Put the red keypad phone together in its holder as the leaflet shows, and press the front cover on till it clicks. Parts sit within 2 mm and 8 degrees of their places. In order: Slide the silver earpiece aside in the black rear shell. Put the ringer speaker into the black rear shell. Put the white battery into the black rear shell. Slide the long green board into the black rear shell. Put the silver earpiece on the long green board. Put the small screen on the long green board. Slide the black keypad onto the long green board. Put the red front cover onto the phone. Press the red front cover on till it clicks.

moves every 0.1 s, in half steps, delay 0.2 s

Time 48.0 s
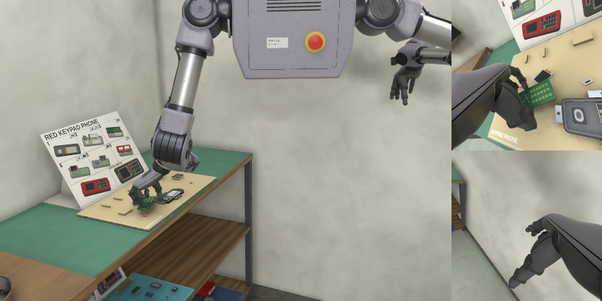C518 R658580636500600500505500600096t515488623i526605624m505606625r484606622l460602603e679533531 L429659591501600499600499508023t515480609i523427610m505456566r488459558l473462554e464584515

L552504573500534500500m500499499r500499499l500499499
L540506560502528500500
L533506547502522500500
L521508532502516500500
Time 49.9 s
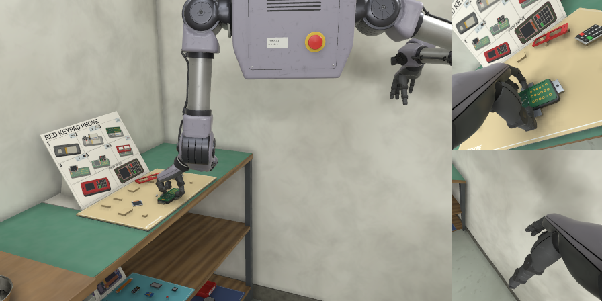C518 R658580636500600500505500600096t515488623i526605624m505606625r484606622l460602603e679533531 L445662614499600501596501472024t515480609i523427610m505455565r488458557l473461552e479590529

L502498500
L500500502
L500502502
L500502500
Lt502495499l500499500
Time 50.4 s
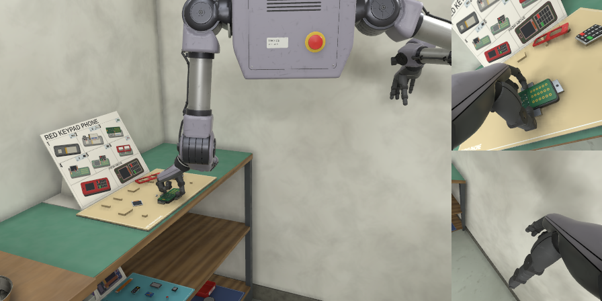C518 R658580636500600500505500600096t515488623i526605624m505606625r484606622l460602603e679533531 L445662615499600501596501473024t515480609i523427610m505455565r488458557l473461552e479590529

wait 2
Lt501498499i500502499
Lt499500500i500501500l500501500
Lt500501500i500499500
hold
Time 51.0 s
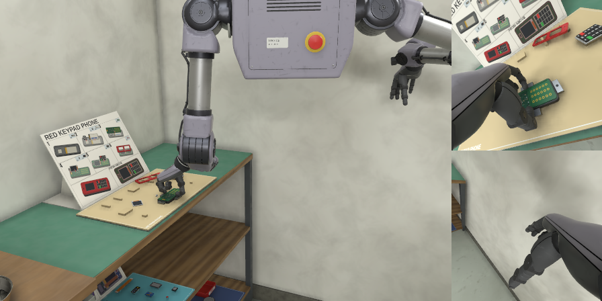C518 R658580636500600500505500600096t515488623i526605624m505606625r484606622l460602603e679533531 L445662614499600501596501473024t515480609i523427610m505455565r488458557l472460552e479590529

L500500500t500502500i500498500
Li500498500
hold
hold
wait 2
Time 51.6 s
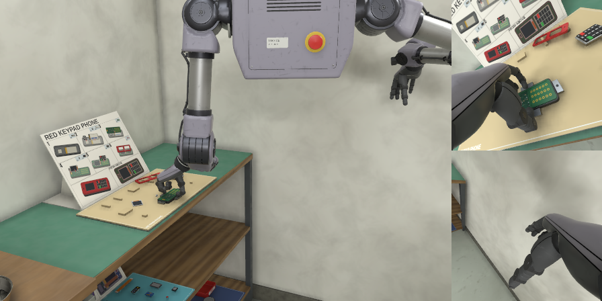C518 R658580636500600500505500600096t515488623i526605624m505606625r484606622l460602603e679533531 L445662614499600501596501473027t515482608i523425610m505455565r488458557l473461552e479590529

L500492500
L500480500
L500478500m500501504r500501504l500501503
Lm500500506r500501505l500501505
Lm500500506r500501505
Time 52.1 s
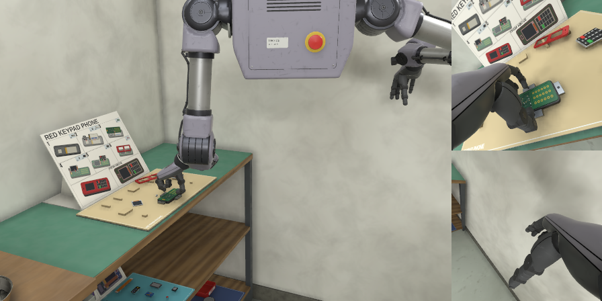C518 R658580636500600500505500600096t515488623i526605624m505606625r484606622l460602603e679533531 L445660614499600501596502473027t515482608i523425610m505455565r488458557l473461552e479590529

L500500500m500500505r500501505l500500504
Lm500501504r500501504
L496498500500506500500t501495500i500504500l500500502
L492498503500518500500t500492500i499507500
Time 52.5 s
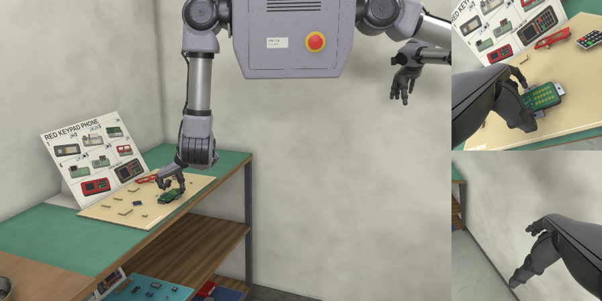C518 R658580636500600500505500600096t515488623i526605624m505606625r484606622l460602603e679533531 L445659614499600501596501473027t515483609i523425610m505456572r489460564l473462558e479590528

L484498504500532500500t500489500i499510500r500500501
L478498504500546500500t500490500i499511500
L472500505500560500500i499506500
L466500505500570500500i500504500
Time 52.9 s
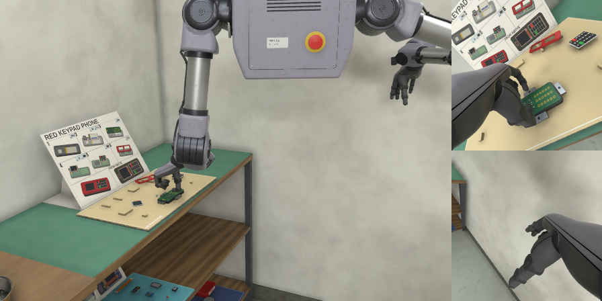C518 R658580636500600500505500600096t515488623i526605624m505606625r484606622l460602603e679533531 L443659615499600501590501456013t515474609i523433610m505457574r489460566l473462559e476589526

L465500508500574498500t501506499i500503498r500500499
L465502510498574498500t500506500i500501500r500500499
L471504509500564500500t500501500r500500501
L477506506500552500500t500497500r500500501
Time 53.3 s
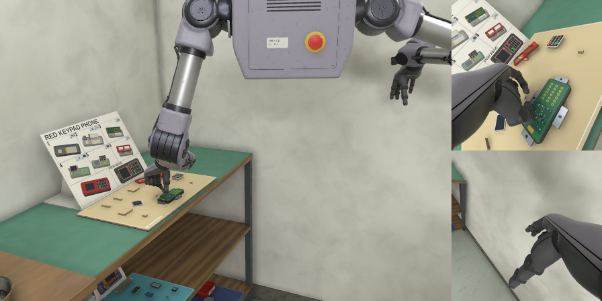C518 R658580636500600500505500600096t515488623i526605624m505606625r484606622l460602603e679533531 L436659617500600500556500417008t516472608i522440609m505457574r489460566l473462559e461585520

L482508502500540500500t500495500
L486506503500526500500t500498499i500502499r500500499
L494506501500512498500t500497499i500504498m500500497r500500497l500500498
Lt500501500i500500499m500500501r500500499l500501500
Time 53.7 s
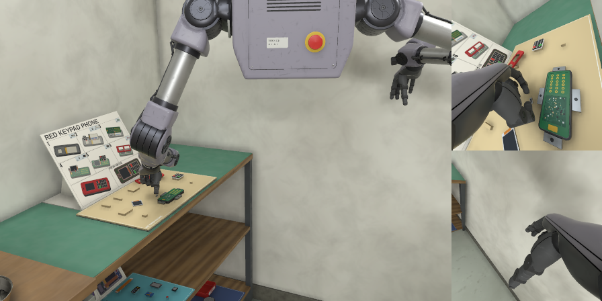C518 R658580636500600500505500600096t515488623i526605624m505606625r484606622l460602603e679533531 L431660618499600500522500402007t516470608i522439610m505457574r489460566l473462559e449580520

L500500500t500499501i500498501m500500501r500500501
L500500500500500500500
Ll500500501
hold
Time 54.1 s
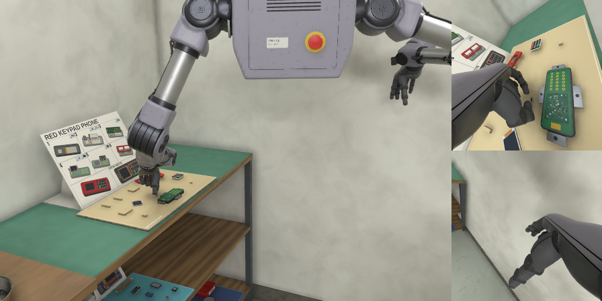C518 R658580636500600500505500600096t515488623i526605624m505606625r484606622l460602603e679533531 L431661618500600500519500402006t516469608i522440609m505457574r489460566l473463559e448579521

hold
L500510500
L502518500
L502518500
L500510500
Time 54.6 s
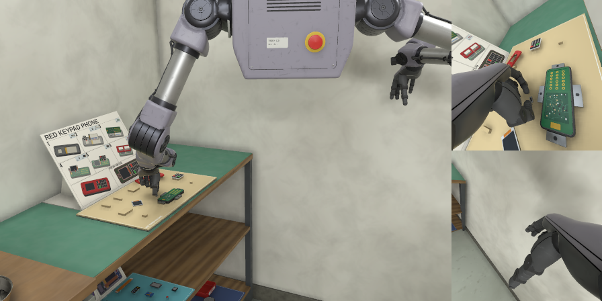C518 R658580636500600500505500600096t515488623i526605624m505606625r484606622l460602603e679533531 L431662618500600500519500402005t516468609i522439610m505457574r489460566l473463560e448580521

L498504500
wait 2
L500500500t500496500i500504500
Lt500495500i500505500
Li500506500
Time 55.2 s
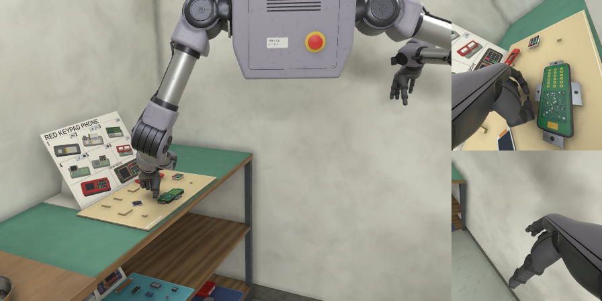C518 R658580636500600500505500600096t515488623i526605624m505606625r484606622l460602603e679533531 L431664618500600500519500402005t516468609i522439610m505457574r489460566l473463560e450581522

Lt500501499i500501499
Lt500498498i500503498m500500499r500500499l500500499
Li500503497m500500497r500500497l500500497
L500498500t501496498
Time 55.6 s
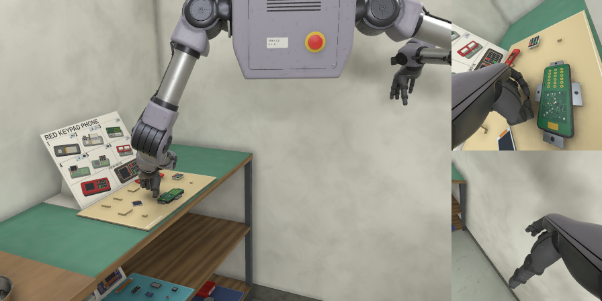C518 R658580636500600500505500600096t515488623i526605624m505606625r484606622l460602603e679533531 L431664618500600500519500402001t516466609i522443611m505457574r489460566l473463560e450581522

L500492500i500503498m500500497r500500497l500500497
L502486498500496500500m500500497r500500497l500500498
L503482494500486500500m500500497l500499498
L509484485500470500500
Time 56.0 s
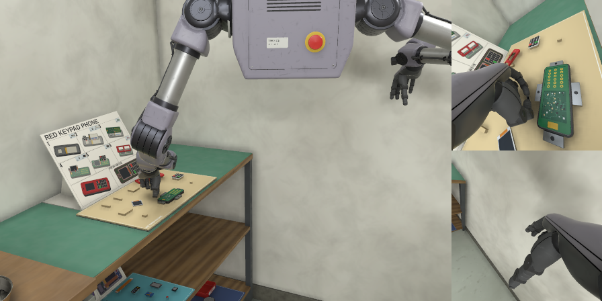C518 R658580636500600500505500600096t515488623i526605624m505606625r484606622l460602603e679533531 L431664618500600500519500402001t516466608i522443609m505457571r489460563l473463557e449580522

L514486476500454500500m500500498r500499498l500499499
L519490472500440500500
L521494468500428500500
L523496468500424500500
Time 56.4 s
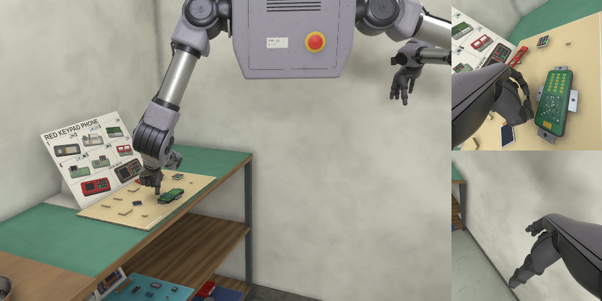C518 R658580636500600500505500600096t515488623i526605624m505606625r484606622l460602603e679533531 L432660615500600500539500408001t516466608i522443609m505457568r489460560l473462555e452581518

L523500468500426502500
L519502472498436502500
L516506476498446500500
L512508483500460500500
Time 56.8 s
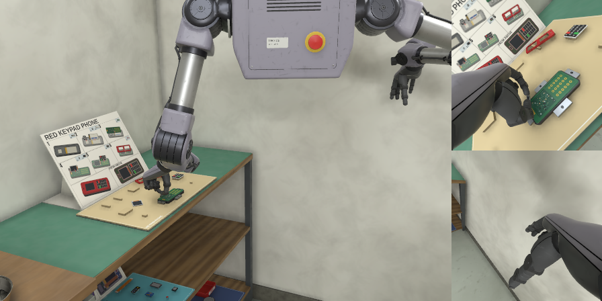C518 R658580636500600500505500600096t515488623i526605624m505606625r484606622l460602603e679533531 L437659608500600501582500443001t516466608i522443609m505457567r488459559l473462554e466585516

L509508489498476500500
L503506494498486500500
hold
hold
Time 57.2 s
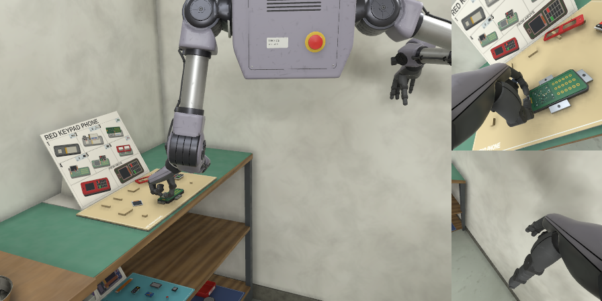C518 R658580636500600500505500600096t515488623i526605624m505606625r484606622l460602603e679533531 L440660603500600500596500471001t516466608i522443609m505457567r488459559l473462554e473587518

hold
L502504500500502498500
L500508500502504498500
L498508498
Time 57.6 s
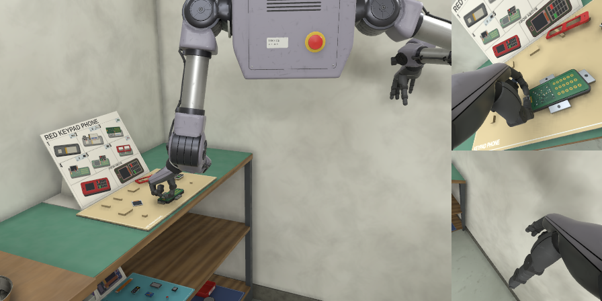C518 R658580636500600500505500600096t515488623i526605624m505606625r484606622l460602603e679533531 L440660603500600500596500473001t516466608i522443609m505457567r488459559l473462554e473587519

L500506498
hold
hold
hold
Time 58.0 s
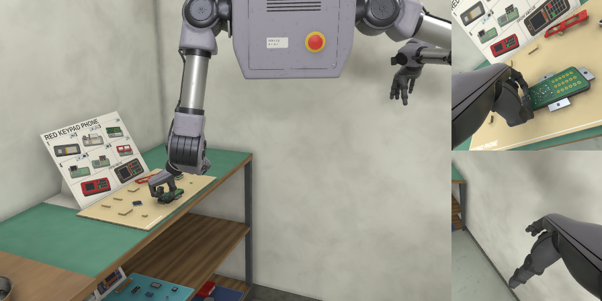C518 R658580636500600500505500600096t515488623i526605624m505606625r484606622l460602603e679533531 L440662603501600501596500472001t516466608i522443609m505457567r488459559l473462554e473587518

Lt500498499i500502499
Lt500499500i500501500
Lt500501500i500499500
hold
L500492500t500502500i500498500
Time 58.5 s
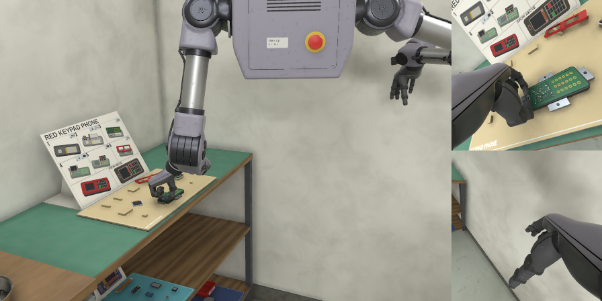C518 R658580636500600500505500600096t515488623i526605624m505606625r484606622l460602603e679533531 L440662603501600501596500472001t516466608i522443610m505457567r488459559l473462554e473587518

L500480500t500501500m500500503r500501503l500500502
L500478500m500500505r500501505l500501503
Lt500499500i500499500m500500505r500501505l500501504
L500498500500502500500m500500504
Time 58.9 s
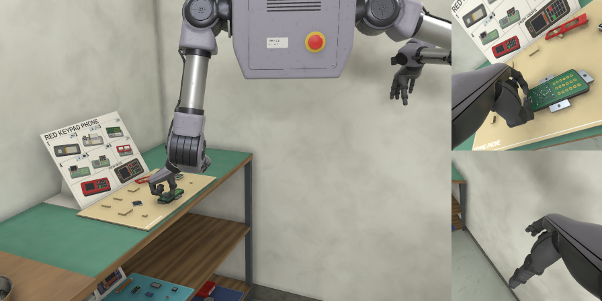C518 R658580636500600500505500600096t515488623i526605624m505606625r484606622l460602603e679533531 L440659603501600501596500472003t516468608i522441610m505457569r489460561l473462555e473587518

Lr500500502l500500502
hold
L492500499500494500500t500504500i501497500
L482498498500482500500t500507500i501493500
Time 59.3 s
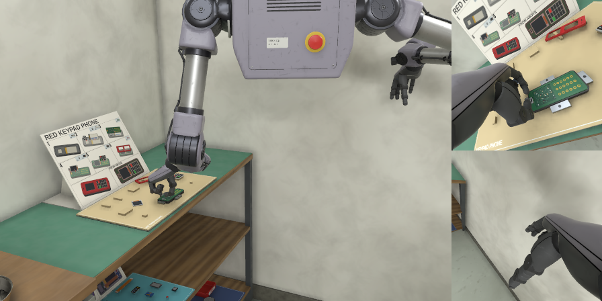C518 R658580636500600500505500600096t515488623i526605624m505606625r484606622l460602603e679533531 L440658603501600501596500471003t516467608i522440610m505457574r489460565l473462559e473587517

L468498497500468500500t500510500i501490500
L453500497498454500500t500510501i501491500
L441502494498442500500t500506500
L435502493498436500500
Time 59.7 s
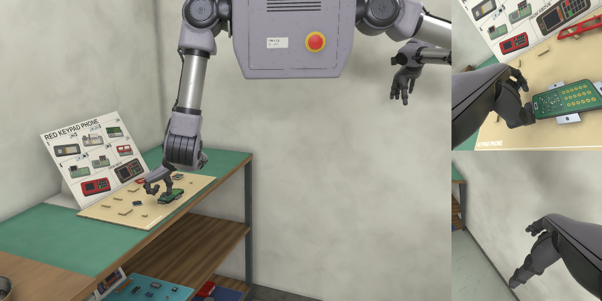C518 R658580636500600500505500600096t515488623i526605624m505606625r484606622l460602603e679533531 L435658602501600501599499489015t516475608i523432610m505457574r489460566l473462559e470587520

L437504492498438500500
L447506495498448500500
L462508498498462500500
L478510498498476500500
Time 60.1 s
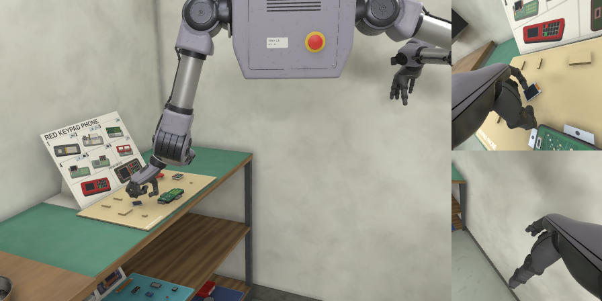C518 R658580636500600500505500600096t515488623i526605624m505606625r484606622l460602603e679533531 L421659601501600501594499534021t516479608i523428610m505457574r489460566l473462559e462587531

L488508497498486500500
hold
hold
hold
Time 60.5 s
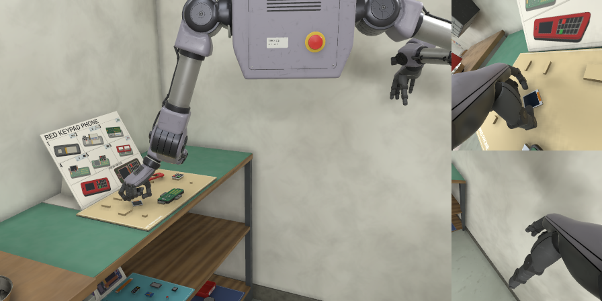C518 R658580636500600500505500600096t515488623i526605624m505606625r484606622l460602603e679533531 L417661600501600500587500549021t516479608i523428610m505457574r489460566l473462559e459586537

L500510500
L500518500
L502516500
L502510502
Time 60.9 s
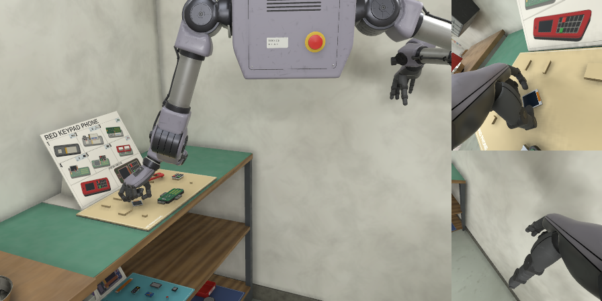C518 R658580636500600500505500600096t515488623i526605624m505606625r484606622l460602603e679533531 L417662600501600500587500549021t516479608i523428610m505457574r489460566l473462559e459586538

L500506500500500502500
hold
L500500500
hold
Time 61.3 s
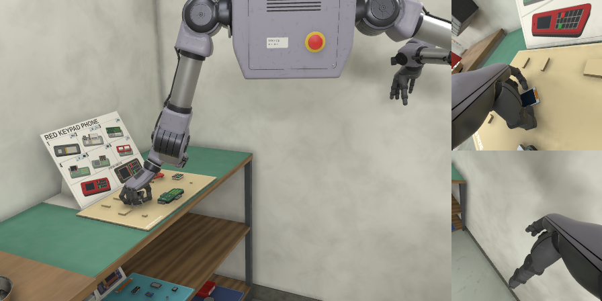C518 R658580636500600500505500600096t515488623i526605624m505606625r484606622l460602603e679533531 L417664600500600500587500549021t516479608i523428610m505457574r489460566l473462559e460587539

Lt500498500i500502500
Lt500495500i500505500
hold
Li500505500
Lt500501499i500502499
Lt501498498i500504498m500500498r500500498l500500498
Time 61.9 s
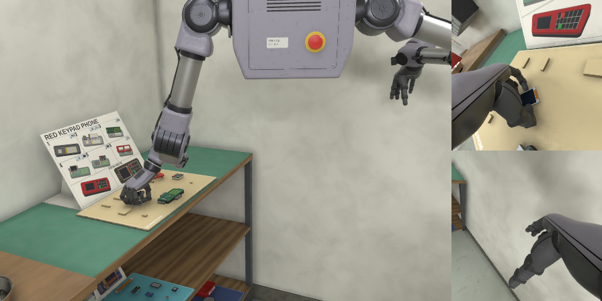C518 R658580636500600500505500600096t515488623i526605624m505606625r484606622l460602603e679533531 L417664600500600500587500549017t516476609i523431610m505457574r489460566l473462559e460587539

L500500500m500500497r500500497
L500496500t501495499i500504499m500500497l500500497
L500490500500502500500t500496499m500500497r500500497
L506480501500506500500m500500497r500500497l500500498
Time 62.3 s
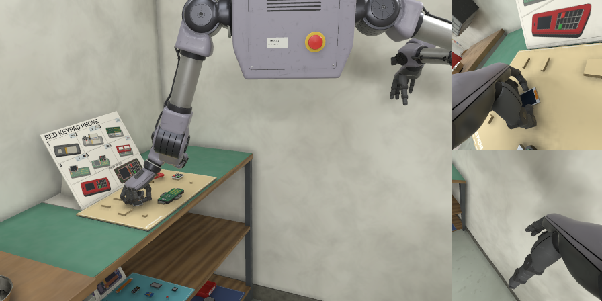C518 R658580636500600500505500600096t515488623i526605624m505606625r484606622l460602603e679533531 L417664600500600500587500549017t516477608i523432609m505457572r489460564l473462558e460587539

L517472506500516500500m500500497l500500498
L540474514500534500500m500500497r500499497l500500498
L562478520500552500500
L579486526500566500500m500499498l500499498
